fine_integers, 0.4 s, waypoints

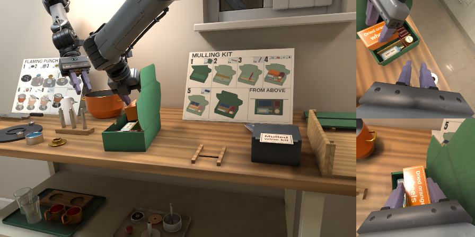R 245 -94 134, 56 29 -77, 63 -76 18, 59. L 110 28 180, -5 -61 -79, -100 8 0, 25. Base. Camera -228 -868 336, 62 73 -30, 75 -66 -6
24499,-9379,13404,-26953,-10713,-10279,5880,11030,2827,17981,17626,-19007,5982,2466,0,0,0

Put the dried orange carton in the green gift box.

24836,-10207,12604,-26951,-10693,-10266,5672,10947,2832,17930,17587,-18972,6014,2467,-12,-2,3
